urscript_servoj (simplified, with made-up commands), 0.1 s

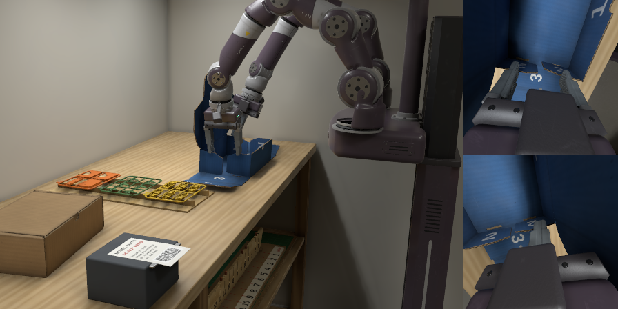R joints -5 17 38 95 45 14 -129, 488 -114 81, 31 20 -93, 95 -1 32, 0. L joints -2 23 30 94 21 35 -105, 442 129 82, -1 -21 -98, -100 -1 1, 76. Torso joints 670. Base. Camera -67 1620 447, 30 -92 -23, -95 -32 2
right: servoj([-0.0829, 0.2961, 0.6664, 1.6657, 0.7911, 0.2461, -2.2561])
right: rq_move(255)
left: servoj([-0.0382, 0.3977, 0.5215, 1.6428, 0.3639, 0.6171, -1.8268])
left: rq_move(49)
set_torso([0.670])
set_base([0.000, 0.000, 0.0000])

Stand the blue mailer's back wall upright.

right: servoj([-0.0825, 0.3135, 0.6655, 1.6584, 0.7869, 0.2515, -2.2535])
right: rq_move(254)
left: servoj([-0.0403, 0.4111, 0.5295, 1.6355, 0.3766, 0.6069, -1.8437])
set_torso([0.669])
set_base([0.000, 0.000, -0.0001])
